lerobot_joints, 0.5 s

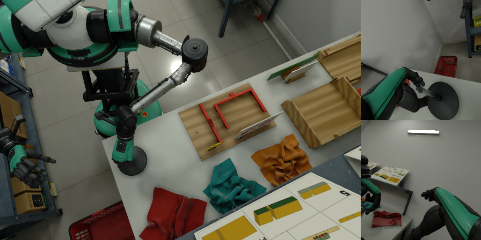R joints 70 67 -72 112 -135 -9 -131, 561 -95 1044, 42 74 -52, 54 26 80, 96, tips 15 -12 123, 21 106 124, 4 106 125, -13 107 122, -28 104 102. L joints 101 60 -94 115 69 -58 39, 524 153 953, 0 0 -100, -92 39 0, 27, tips 15 -26 125, 23 -67 126, 6 -67 125, -10 -40 65, -21 -39 59. Torso joints 230. Base. Camera 687 364 1791, -33 3 -94, 9 100 0
{"right_j1.pos": 69.7, "right_j2.pos": 67.2, "right_j3.pos": -72.5, "right_j4.pos": 111.9, "right_j5.pos": -134.9, "right_j6.pos": -9.2, "right_j7.pos": -131.2, "right_grip.pos": 100, "right_thumb_x.pos": 15.0, "right_thumb_y.pos": -12.0, "right_thumb_z.pos": 123.1, "right_index_x.pos": 21.1, "right_index_y.pos": 105.7, "right_index_z.pos": 124.2, "right_middle_x.pos": 4.0, "right_middle_y.pos": 106.2, "right_middle_z.pos": 125.3, "right_ring_x.pos": -12.5, "right_ring_y.pos": 106.7, "right_ring_z.pos": 121.6, "right_little_x.pos": -28.1, "right_little_y.pos": 104.4, "right_little_z.pos": 102.2, "left_j1.pos": 101.4, "left_j2.pos": 60.0, "left_j3.pos": -93.5, "left_j4.pos": 115.2, "left_j5.pos": 68.8, "left_j6.pos": -58.3, "left_j7.pos": 39.1, "left_grip.pos": 28, "left_thumb_x.pos": 14.7, "left_thumb_y.pos": -25.9, "left_thumb_z.pos": 124.6, "left_index_x.pos": 23.4, "left_index_y.pos": -67.4, "left_index_z.pos": 125.6, "left_middle_x.pos": 6.5, "left_middle_y.pos": -67.4, "left_middle_z.pos": 125.0, "left_ring_x.pos": -9.5, "left_ring_y.pos": -39.6, "left_ring_z.pos": 65.3, "left_little_x.pos": -21.2, "left_little_y.pos": -38.6, "left_little_z.pos": 59.3, "t1.pos": 230.3, "forward.pos": 0.0, "left.pos": 0.0, "turn_left.pos": 0.0}

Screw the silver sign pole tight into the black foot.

{"right_j1.pos": 69.9, "right_j2.pos": 67.2, "right_j3.pos": -72.5, "right_j4.pos": 112.0, "right_j5.pos": -134.9, "right_j6.pos": -9.1, "right_j7.pos": -131.1, "right_grip.pos": 100, "right_thumb_x.pos": 14.9, "right_thumb_y.pos": -11.9, "right_thumb_z.pos": 123.1, "right_index_x.pos": 21.1, "right_index_y.pos": 105.6, "right_index_z.pos": 124.3, "right_middle_x.pos": 3.9, "right_middle_y.pos": 106.2, "right_middle_z.pos": 125.3, "right_ring_x.pos": -12.6, "right_ring_y.pos": 106.7, "right_ring_z.pos": 121.6, "right_little_x.pos": -28.2, "right_little_y.pos": 104.3, "right_little_z.pos": 102.2, "left_j1.pos": 100.7, "left_j2.pos": 43.2, "left_j3.pos": -92.4, "left_j4.pos": 112.1, "left_j5.pos": 54.8, "left_j6.pos": -97.7, "left_j7.pos": 102.6, "left_grip.pos": 14, "left_thumb_x.pos": 14.7, "left_thumb_y.pos": -31.9, "left_thumb_z.pos": 124.6, "left_index_x.pos": 23.4, "left_index_y.pos": -61.4, "left_index_z.pos": 125.6, "left_middle_x.pos": 6.5, "left_middle_y.pos": -57.4, "left_middle_z.pos": 125.0, "left_ring_x.pos": -9.6, "left_ring_y.pos": -40.4, "left_ring_z.pos": 65.9, "left_little_x.pos": -20.9, "left_little_y.pos": -38.6, "left_little_z.pos": 59.3, "t1.pos": 229.2, "forward.pos": 0.1, "left.pos": -0.1, "turn_left.pos": 0.0}
